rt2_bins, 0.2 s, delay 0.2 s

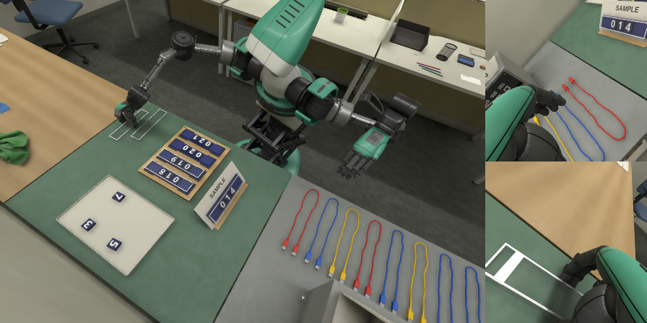R 690 -362 15, 0 0 -100, 31 -95 0, 43, tips 15 17 124, 24 75 125, 7 75 125, -10 40 64, -21 39 59. L 301 459 215, 0 0 -100, -100 0 0, 96, tips 15 12 123, 21 -106 124, 4 -106 125, -13 -107 122, -28 -104 102. Base. Camera 924 492 821, -47 -36 -81, -70 71 9

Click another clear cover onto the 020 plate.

0 126 134 144 128 128 137 182 128 128 128 128 127 128 128 127 128 128 128 127 128 128 127 128 128 128 128 128 128 0 128 128 128 128 128 128 128 128 128 128 128 128 128 128 128 128 128 128
